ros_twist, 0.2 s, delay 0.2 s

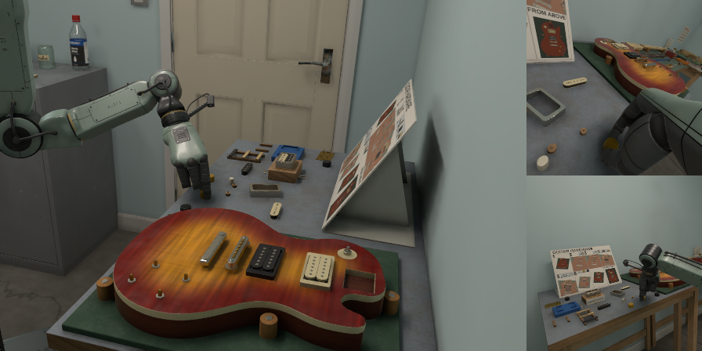R 422 -211 20, 23 -7 -97, -25 -97 0, 7, tips 19 37 148, 22 75 150, 8 52 81, -14 49 72. Base. Camera 8 -1155 498, 48 79 -39, 86 -50 5

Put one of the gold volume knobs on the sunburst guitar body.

twist: {linear: {x: -0.031, y: -0.018, z: 0.065}, angular: {x: 0.00, y: 0.00, z: 0.00}}
gripper: {position: 0.000}
thumb: {thumb_x: 0.000, thumb_y: 0.000, thumb_z: 0.000}
index: {index_x: 0.000, index_y: 0.000, index_z: 0.000}
middle: {middle_x: 0.000, middle_y: 0.005, middle_z: -0.005}
ring: {ring_x: 0.000, ring_y: 0.004, ring_z: -0.007}
cmd_vel: {linear: {x: 0.000, y: 0.000}, angular: {z: 0.00}}
